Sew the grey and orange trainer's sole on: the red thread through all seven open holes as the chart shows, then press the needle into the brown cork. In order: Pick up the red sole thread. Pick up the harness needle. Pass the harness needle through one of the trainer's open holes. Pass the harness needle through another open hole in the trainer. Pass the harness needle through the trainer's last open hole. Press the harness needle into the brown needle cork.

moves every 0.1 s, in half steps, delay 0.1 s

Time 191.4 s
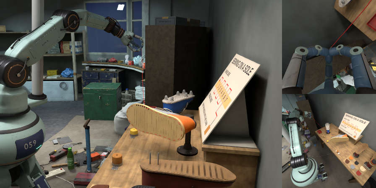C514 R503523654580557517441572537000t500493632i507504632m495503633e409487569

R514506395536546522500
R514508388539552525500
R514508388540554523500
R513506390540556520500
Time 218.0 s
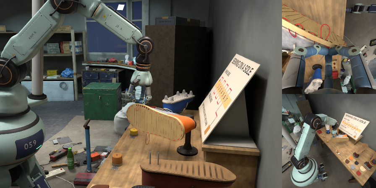C514 R500575516492599507431489572000t500490633i506503634m494502635e429471505

R508500506t500504497i494497495m509496494
R517500514498500499500t500508494i489494490m514493488
R521500519498500496500t500510493i486492488m517492486
R522502520496500495500i486492488
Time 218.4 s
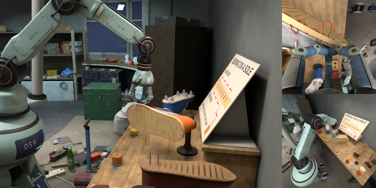C514 R502575519493600506431491572000t500490633i506503634m494502635e431473506

R524500519496498492500t500510493m517492486
R522500518497496491500
R520500516495494489500
R522500518494494488500
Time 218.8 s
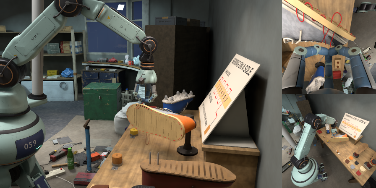C514 R507575522499600502429498570000t500490633i505503634m494502635e432474509

R521500519493492485500
R520500521493492483500
R518498520494492484500
R517498521494490484500
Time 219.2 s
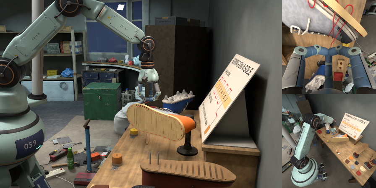C514 R512575527510599497425509565000t500490633i506503634m495502635e431473512

R515498520495492487500
R514498522495492489500
R508498513497496493500
hold
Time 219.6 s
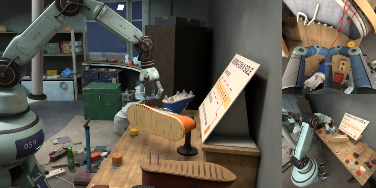C514 R515575530518598495423517561000t500490633i506503634m495502635e430473514

R500500500
hold
hold
hold
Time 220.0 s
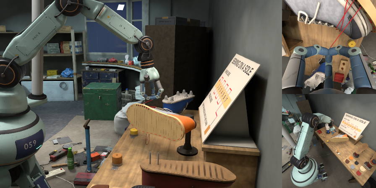C514 R515575530518598495423518561000t500490633i506503634m495502635e430473514

R501500503
R503498509499498497500
R507496517499496494500
R510496521499494494500
R510496521499496494500
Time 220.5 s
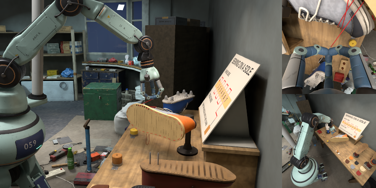C514 R516574533521598495422520559000t500490633i506503634m495502635e430473516

R510496521499496494500
R508496520499496494500
R507496522499496494500
R507496522499496494500
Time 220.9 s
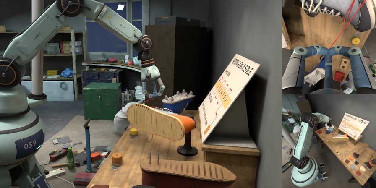C514 R518573538525597495421523557000t500490633i506503634m495502635e430473518

R507496522499496494500
R506496519499496494500
R504498512
hold
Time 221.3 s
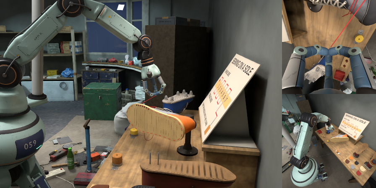C514 R520572542529596495420527554000t500490633i506503634m495502635e430473520

hold
hold
R503498509499498497500
R505496518499496494500
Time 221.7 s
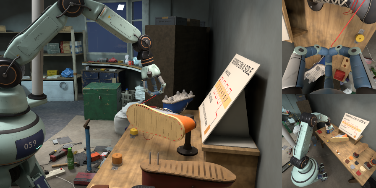C514 R520572542529596495420527554000t500490633i506503634m495502635e430473520

R504494522499496494500
R506494523499496494500
R506494523499496494500
R504496522499496494500
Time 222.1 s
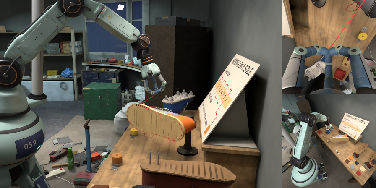C514 R522571547533594495420531551000t500490633i506503634m495502635e429473522

R504496522499496494500
R504494522499496494500
R504494522501496496500
R502494521501496496500
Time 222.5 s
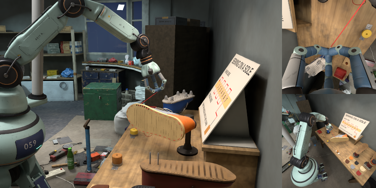C514 R523569552537593495420535549000t500490633i506503634m495502635e429473524

R501496513501498496500
hold
R500500500
hold
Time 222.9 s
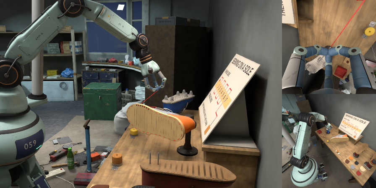C514 R523569555539592496420536548000t500490633i506503634m495502635e428473525

R501500503
R500498510499498497500
R502496518498496496500
R503494524499496494500
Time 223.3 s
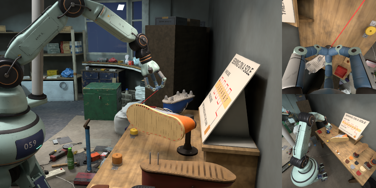C514 R523568557541591496420538546000t500490633i506503634m495502635e428473525

R502492526499496494500
R501492523499496494500
R501492523501498496500
R501494523501498496500
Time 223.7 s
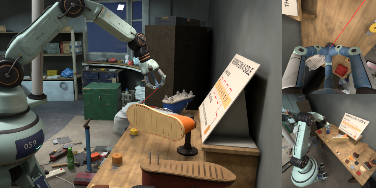C514 R524567562544590497420541544000t500490633i506503634m495502635e427473528

R500494524499496494500
R500492524500496493500
R501492523500496493500
R500492522499496494500
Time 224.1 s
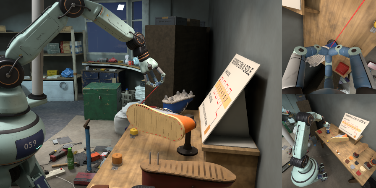C514 R524565567549587498421545542000t500490633i506503634m495502635e426473529

R498494523501498496500
R498492523501498496500
R498492523499496494500
R498492523499496494500
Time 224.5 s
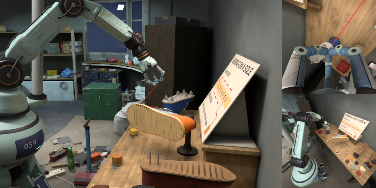C514 R524563572552586499422548540000t500490633i506503634m495502635e425473531

R498492523499498494500
R498492523499498494500
R498492523502496494500
R498492523502496494500
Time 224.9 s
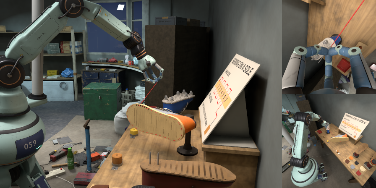C514 R523561577555583500423551538000t500490633i506503634m495502635e424472533

R498492520501498496500
R498496513499498497500
hold
hold
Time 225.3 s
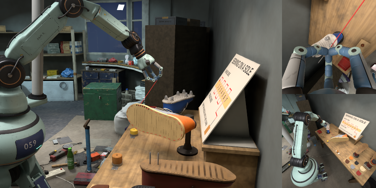C514 R523560580557582500424553537000t500490633i506503634m495502635e424472534

hold
R499496509499500497500
R497494518501498496500
R497494522501498496500
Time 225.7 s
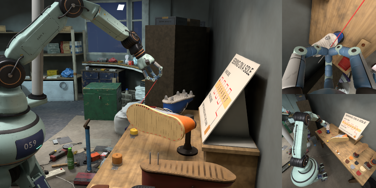C514 R523560582559581501424554537000t500490633i506503634m495502635e423472535

R497492522499498494500
R497492522
R497492522501498496500
R496492519501496496500
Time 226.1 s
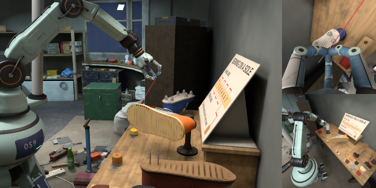C514 R522558587561579501426557536000t500490633i506503634m495502635e423472537

R496492519501496496500
R495492521499498494500
R495492521499498494500
R495492521501498496500
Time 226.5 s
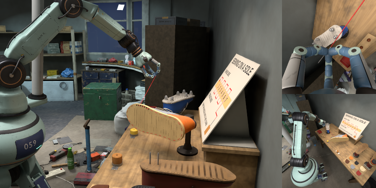C514 R521556591564577502427560534000t500490633i506503634m495502635e421472539

R497492522501498496500
R495492521499498494500
R495494521501498496500
R495494521501498496500
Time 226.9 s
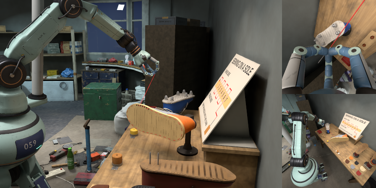C514 R521554596567574504429562533000t500490633i506503634m495502635e421472541

R495492521501498496500
R495492521499498494500
R495492518499498494500
R495492521501498496500
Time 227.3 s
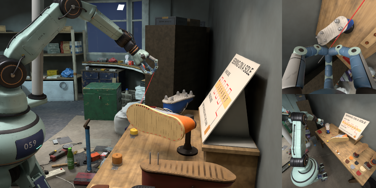C514 R520552601570572504431565532000t500490633i506503634m495502635e420473543

R495492521501498496500
R495492521501500496500
R495492518501500496500
R496496512
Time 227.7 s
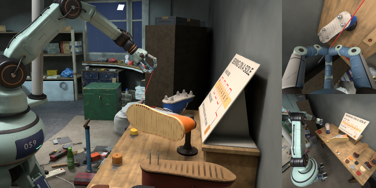C514 R519550605572569505433567532000t500490633i506503634m495502635e419473545

hold
hold
hold
hold
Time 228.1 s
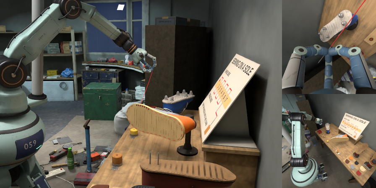C514 R518550606572569505433567532000t500490633i506503634m495502635e419473545

hold
R497496508499498497500
R497494515
R495492518501498496500
R495492518501500496500
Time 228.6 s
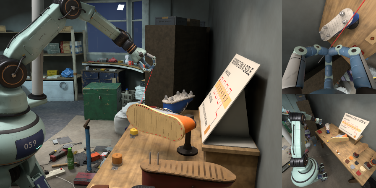C514 R518549608573568506434569531000t500490633i506503634m495502635e418473546

R495492518501500496500
R495494518499498494500
R495492518499498494500
R495492518
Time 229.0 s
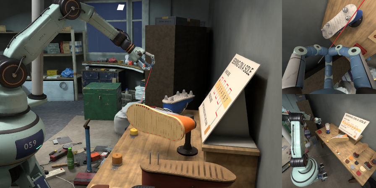C514 R517547612576565506436571530000t500490633i506503634m495502635e417474548

R494492520501500496500
R494494520501498496500
R495494518501498496500
R496494517501500496500
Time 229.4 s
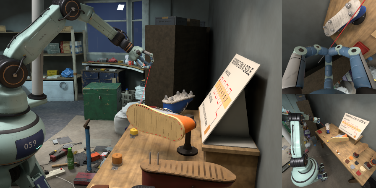C514 R515546616578563507438573530000t500490633i506503634m495502635e416474550

R498496510
hold
hold
hold
R497496508499498497500
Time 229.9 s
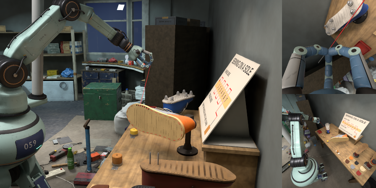C514 R515545618578562507439573530000t500490633i506503634m495502635e416475551

R494494515
R494492520501500496500
R495492518501500496500
R496494517501500496500
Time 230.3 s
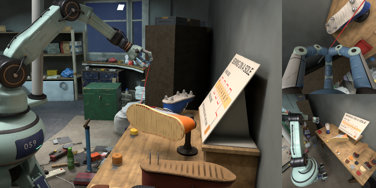C514 R514544620580560508441575530000t500490633i506503634m495502635e415475552

R495494518501498496500
R494494520501498496500
R495492518501500496500
R496492517499500494500
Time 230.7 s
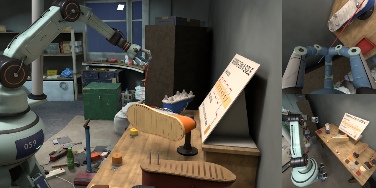C514 R513542625582557509443577530000t500490633i506503634m495502635e414476554

R495492518
R495494518499500497500
R495494518
R498496510501498498500
